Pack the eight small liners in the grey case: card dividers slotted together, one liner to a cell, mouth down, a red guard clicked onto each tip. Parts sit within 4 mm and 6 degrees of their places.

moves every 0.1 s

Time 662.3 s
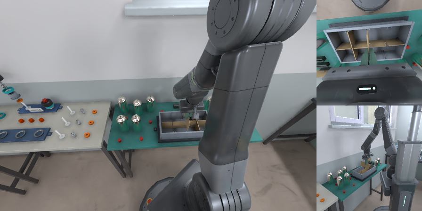C549 R536652355499600508400500494002e530515303

R501512499
R500510498
R500504497499501500500
R501503498495500499500
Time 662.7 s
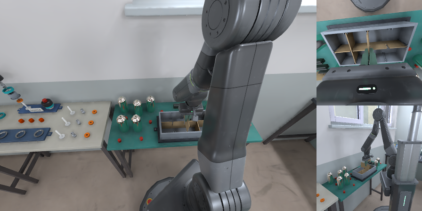C549 R536656355499600506400500495002e529516307

R501505501492500499500
R500509502
R500512501
R500516499
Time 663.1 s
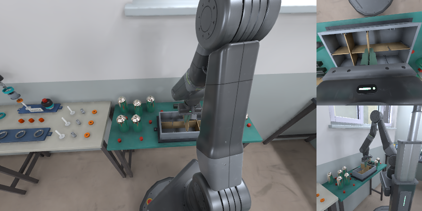C549 R536661356500600500400500495002e528520313

R501520499
R501521500
R500521499
R500518499
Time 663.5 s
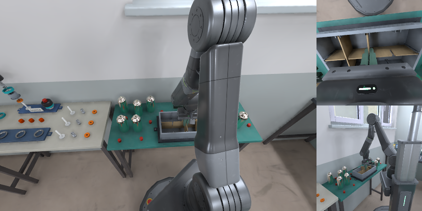C549 R536670356500600500400500495002e527525322

R501514499
R501510499
R500508499
R500505499
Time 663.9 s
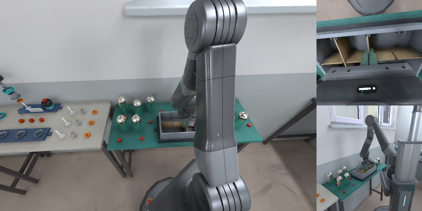C549 R536674356500600500400500495002e526528326

hold
hold
R501500500
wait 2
R500500499
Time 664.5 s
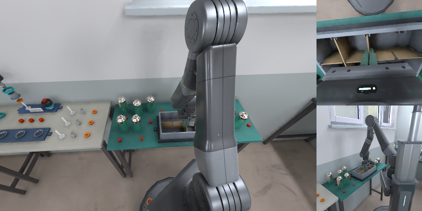C549 R536674356500600500400500495002e526528326

hold
hold
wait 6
R500500499500500500520
hold
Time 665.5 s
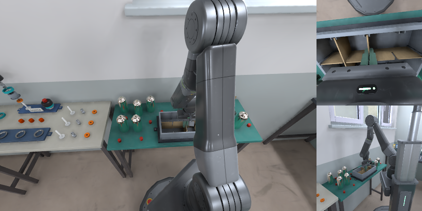C549 R536674356500600500400500495002e526528326

hold
hold
R501498499
R501487499
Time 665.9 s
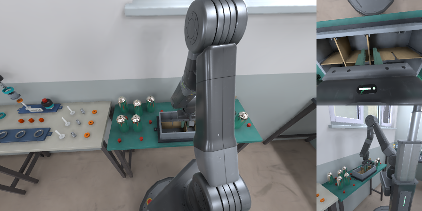C549 R536673355500600500400500495022e526528326

R501474499
R503464501500503501500
R508460505501507501500
R517468512502512500500
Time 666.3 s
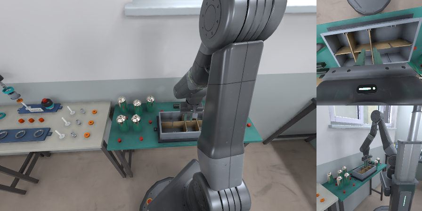C549 R538657358499600501400499503022e530519313

R527481519502516500500
R532489523501518500500
R533492523501519500500
R533493523502519501500
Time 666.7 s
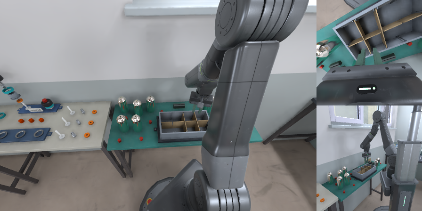C549 R552652368499600503405499530022e537519312

R533492523503518501500
R533492523503518500500
R533492523502518500500
R533492523502518501500
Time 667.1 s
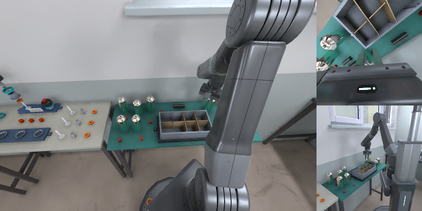C549 R567649378499600507417496555022e544521316

R532492523503518501500
R532493523503518502500
R533493523502518502500
R533495523502518502500
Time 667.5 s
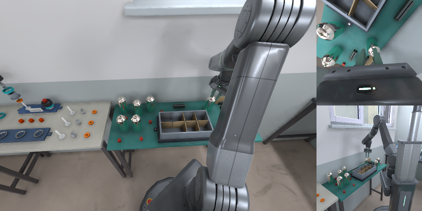C549 R582646389499599510436492576022e551524321

R533497523502518501500
R533500523502518501500
R532503523503517502500
R531508522503517503500
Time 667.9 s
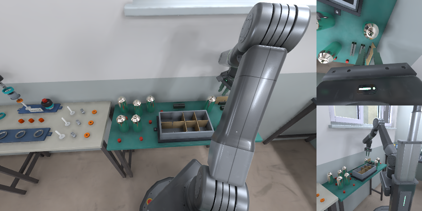C549 R596647400499599514459487590022e559531328

R530514520502518503500
R527521519502518502500
R524524517503518502500
R520522514503515502500
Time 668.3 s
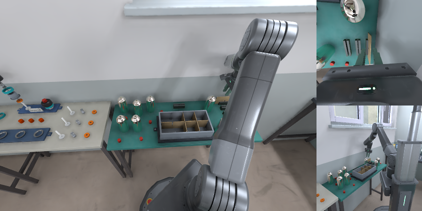C549 R608657408499599517486483598022e567541336

R516518510502512502500
R509510505501507501500
R503502501
hold
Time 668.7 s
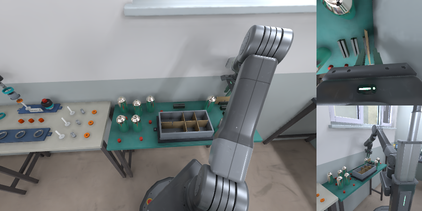C549 R611661411499598518495482598022e570546340

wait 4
R499498498
hold
hold
hold
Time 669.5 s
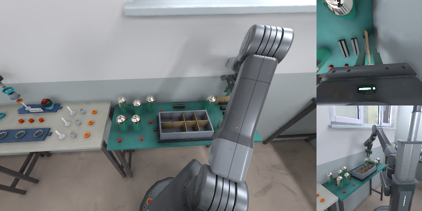C549 R611660411499598518494482598022e570545340

R500512501
R500523503499500500500
R500524502
R500518500
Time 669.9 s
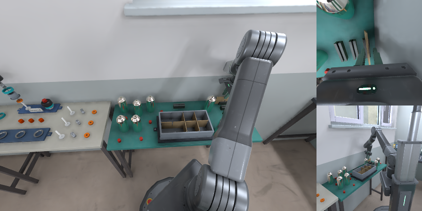C549 R611669412499599517494483598022e571550343

R499509498
R499502498
hold
R500499499501500500478
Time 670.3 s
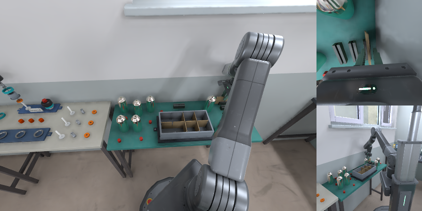C549 R611671412499599517494483598022e571552344

hold
R500499499500500500500
hold
hold
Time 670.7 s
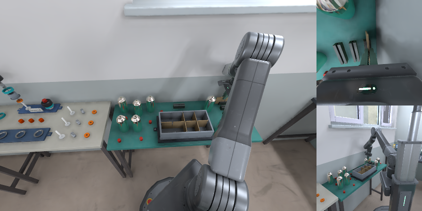C549 R611671411499599516495484599003e571552345

hold
R500498502
R500494502
R500488502
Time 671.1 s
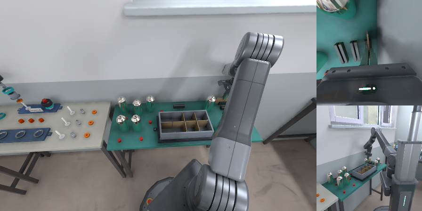C549 R611671411499599515494485599003e571552344

R500481497
R500476493
R501470494
R501462496
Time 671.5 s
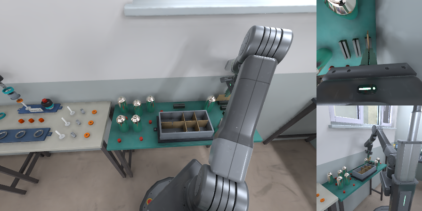C549 R611661409499598517495482598002e570545339

R500454498
R497449498500498500500
R488454492499492499500
R477464485499485497500
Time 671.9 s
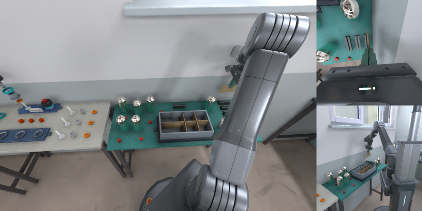C549 R610643408499598518492482598002e566535331

R467478479499482497500
R461488476499481497500
R460496475499481497500
R459499474499481497500
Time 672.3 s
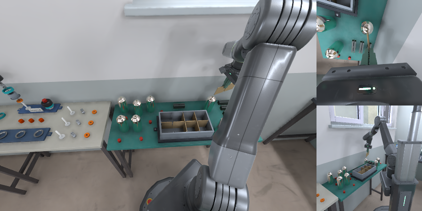C549 R593635398499599516461485591002e556525321

R459501474499481498500
R459502475499482498500
R459503475499482497500
R459503474498481497500
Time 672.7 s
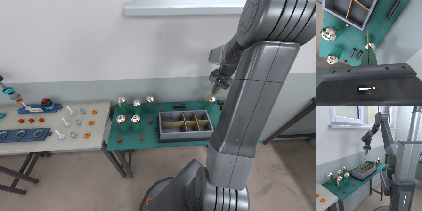C549 R574636387500599514436489576002e547519313

R459504474498481498500
R459505475499481498500
R460507475499481498500
R461509475499482499500
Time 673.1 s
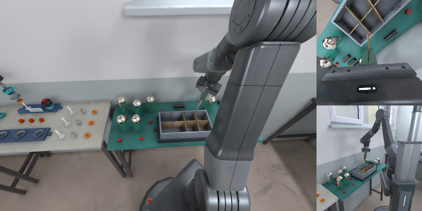C549 R558638378500599512418493557002e540515306

R460510475499482499500
R460510475499481498500
R460509476499481498500
R461510476499481499500
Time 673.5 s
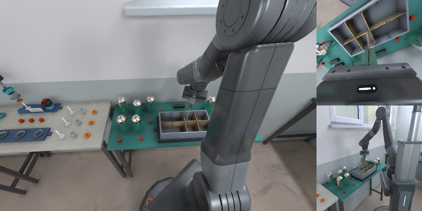C549 R540643367500599510405497531002e532514301

R461510475499481499500
R462510476499482499500
R467508479499485499500
R474506484499488499500
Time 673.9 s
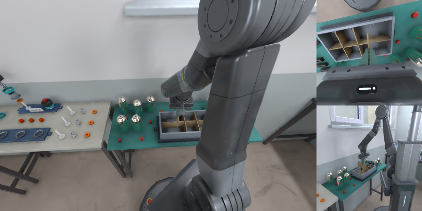C549 R522648356500600509400500501002e525513298

R486503491499493500500
hold
hold
hold
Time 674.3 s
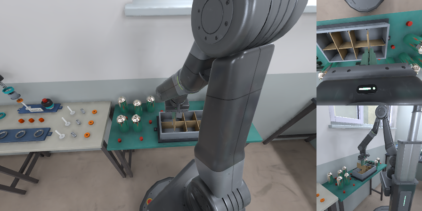C549 R518649354500600508400500495002e524513298

hold
hold
R501500500
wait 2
R501500499
hold
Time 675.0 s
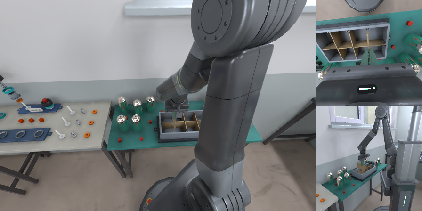C549 R518649354500600508400500495002e524514298

hold
R502502499
R502505498
R501508498
R500508499
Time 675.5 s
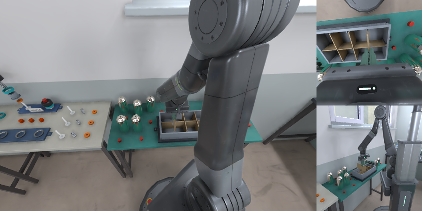C549 R518651354500600508400500495002e523514300

R501506498
R501503497
R501503499496500500500
R500505502492500500500
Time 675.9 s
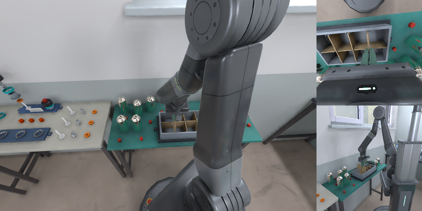C549 R518653354500600505400500495002e522516303

R500509502494500500500
R501513501
R501517499
R501520499
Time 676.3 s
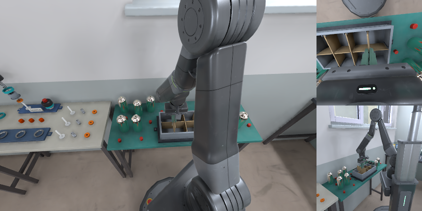C549 R518659354500600500400500495002e520519310

R501522499
R501522499
R501519499
R501515499
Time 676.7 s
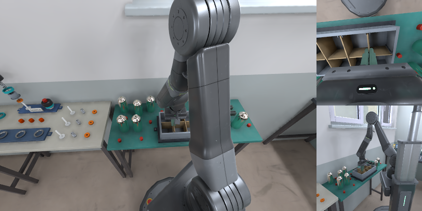C549 R518667354500600500400500495002e516524318

R500510499
R500508499
hold
hold
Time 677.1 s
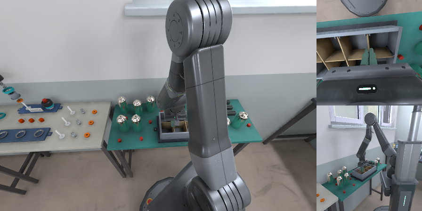C549 R518670354500600500400500495002e515526320

R501500500
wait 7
R501500499500500500520
hold
hold
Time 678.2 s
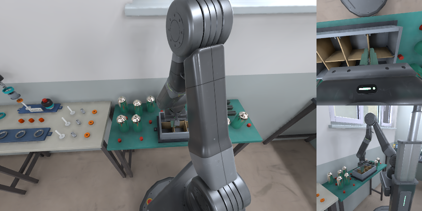C549 R518670354500600500400500495017e516526320

hold
R500499500
R500490500
R499477499500501500540
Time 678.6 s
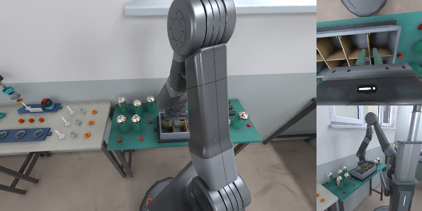C549 R518667354500600500400500495032e516525318

R487471500500505500540
R467472502500510500531
R454476504500513500500
R450480504500514500500
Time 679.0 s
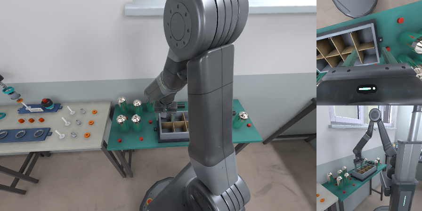C549 R503656356500600500401500511074e514519308

R449482504500514500500
R449483504500514501500
R448487504500514501500
R447493505500514500500
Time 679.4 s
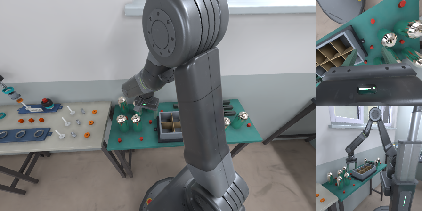C549 R479649358500600500405500532074e506520303

R452496504500513500500
R461497503500511501500
R476498502500507501500
R491499501
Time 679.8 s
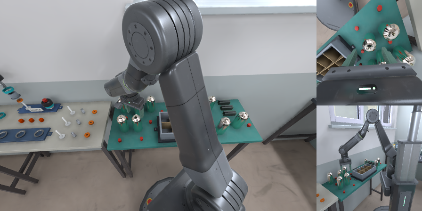C549 R465649359501600500411501545074e498523304

hold
R501500500500500501500
hold
R502506500
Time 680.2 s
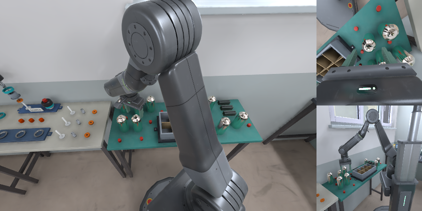C549 R464649359500600500411500545074e498524304

R502516499
R502527499
R502534499
R502531500
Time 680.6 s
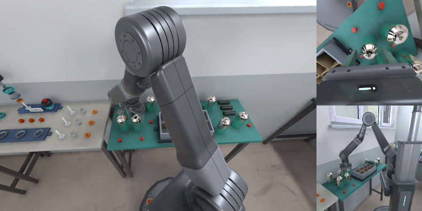C549 R465662359500600500411500545074e493529309

R501522500
R501511499
R501504499
hold
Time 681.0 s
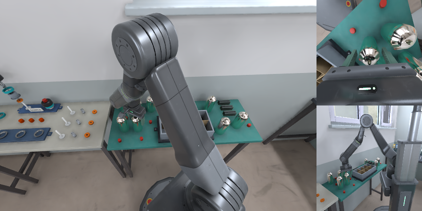C549 R465666359500600500411500545074e490532312

R501499500500500500476
hold
hold
hold
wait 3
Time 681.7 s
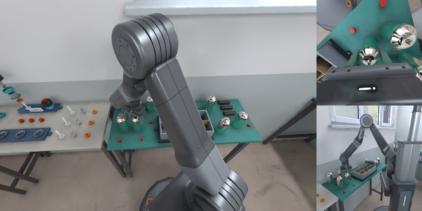C549 R465666359500600500411500545056e490532312

R503491499500500500493
R507479498500500500504
R515468496
R524463495
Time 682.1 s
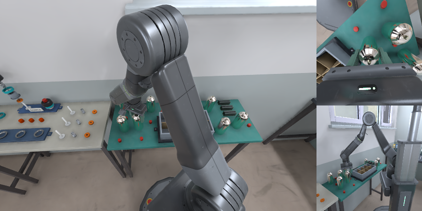C549 R468658358500600500411500545055e496527307

R532464493
R537469492500500500500
R541478491
R545489490
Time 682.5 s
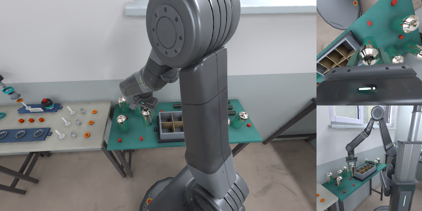C549 R483645355500600500411500545056e510517299

R548496489
R549499489
R543499490
R535499492
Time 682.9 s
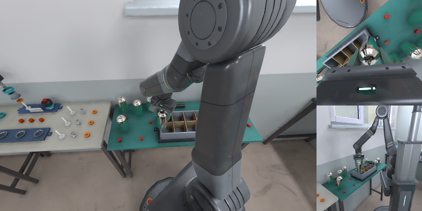C549 R504644350500600500411500545056e520513295

R522500495
R509500498
hold
hold
